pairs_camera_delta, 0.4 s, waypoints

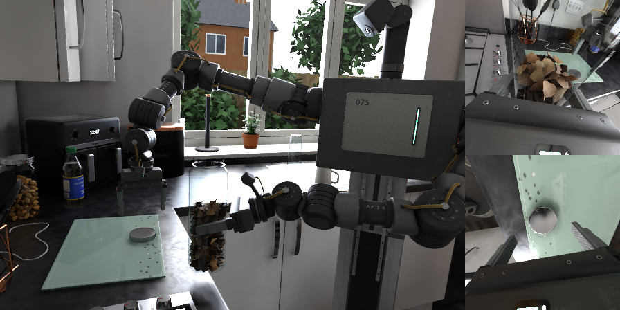R -270 160 1014, -3 98 20, -91 5 -41, 110. L -69 161 820, -96 25 10, 5 -20 98, 91. Camera 473, 4 -98 -20

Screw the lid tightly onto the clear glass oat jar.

R: position x=-4 y=+79 z=+19 rotation rx=+0.0 ry=-1.0 rz=-0.2 | L: position x=+1 y=-2 z=+0 rotation rx=+0.1 ry=-0.1 rz=+0.2 grip=-10
